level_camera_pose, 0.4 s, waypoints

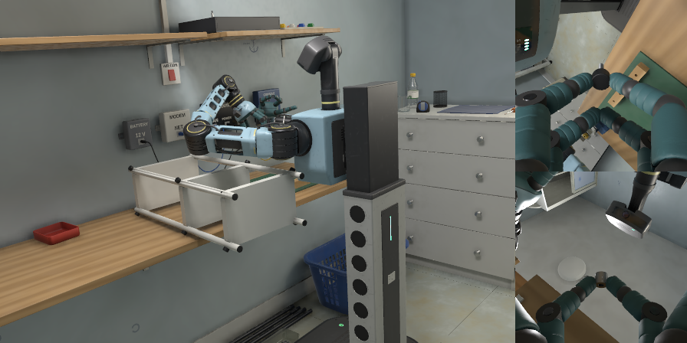R 47 184 1960, 19 -42 -89, 98 11 15, 112, tips 18 -92 115, 19 92 115, -19 12 132, -19 -13 132. L -7 281 1801, 57 82 -8, -78 57 25, 12, tips 19 14 130, 19 -14 130, -19 -6 127, -19 5 127. Base. Camera 1346, -2 23 97, 100 8 0
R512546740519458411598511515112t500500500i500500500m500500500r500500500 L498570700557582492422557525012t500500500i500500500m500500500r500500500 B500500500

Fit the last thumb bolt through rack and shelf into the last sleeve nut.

R522538745524457413579561492112m500489495r500511496 L498570700557582492422557526000t500488495i500519491m500509495r500491495
